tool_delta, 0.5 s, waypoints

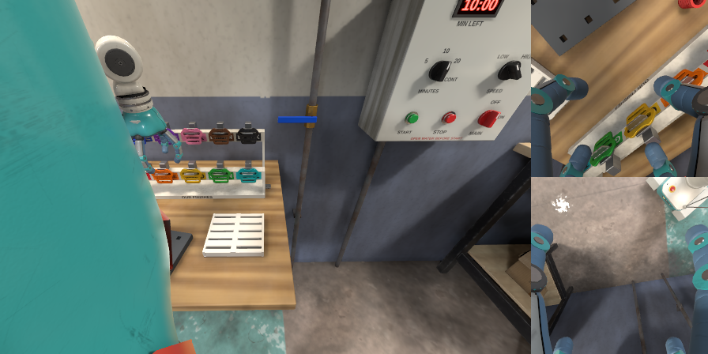R 503 -65 -1, 0 100 0, -58 0 82, 126, tips 0 -73 123, 72 0 123, 0 72 123, -72 0 123. L -266 244 429, -2 100 8, -100 -2 -1, 76, tips 0 45 123, 42 0 123, 0 -45 123, -42 0 123. Base. Head 55 35. Camera 455, 0 57 82, 100 0 0

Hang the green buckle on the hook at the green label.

R500500500500500500500t500500500m500500500 L530610458499500500493t500497500i500500500m500504500r500500500 B500500500
